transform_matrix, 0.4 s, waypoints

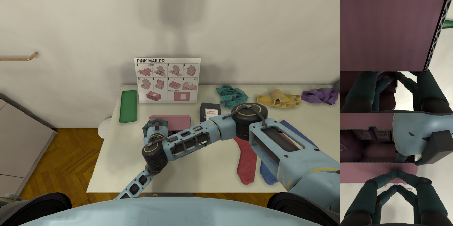R 418 51 967, 83 3 -55, -3 100 0, 0, tips 19 -3 129, 19 7 129, -19 7 130, -19 -3 130. L 459 98 898, 99 12 3, -11 99 -8, 0, tips 19 6 130, 19 -6 130, -19 -7 130, -19 5 130. Base. Head 0 54. Camera 125 0 1466, 58 0 -81, 0 -100 0
right matrix: -0.552 -0.032 0.833 0.418 -0.017 0.999 0.027 0.051 -0.834 0.001 -0.552 0.967; gripper: 0.000; thumb: 0.019 -0.003 0.129; index: 0.019 0.007 0.129; middle: -0.019 0.007 0.130; ring: -0.019 -0.003 0.130
left matrix: 0.042 -0.115 0.993 0.459 -0.075 0.990 0.118 0.098 -0.996 -0.079 0.033 0.898; gripper: 0.000; thumb: 0.019 0.006 0.130; index: 0.019 -0.006 0.130; middle: -0.019 -0.007 0.130; ring: -0.019 0.005 0.130
base: 0.000 0.000 0.000
head: -0.002 0.950

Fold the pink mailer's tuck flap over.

right matrix: -0.550 -0.030 0.835 0.419 -0.018 1.000 0.024 0.051 -0.835 -0.002 -0.550 0.966; thumb: 0.019 0.019 0.115; index: 0.019 -0.026 0.106; middle: -0.019 -0.026 0.107; ring: -0.019 0.030 0.105
left matrix: 0.030 -0.093 0.995 0.459 -0.053 0.994 0.094 0.101 -0.998 -0.056 0.025 0.898; thumb: 0.019 0.007 0.130; index: 0.019 -0.008 0.130; middle: -0.019 -0.009 0.130; ring: -0.019 0.006 0.130
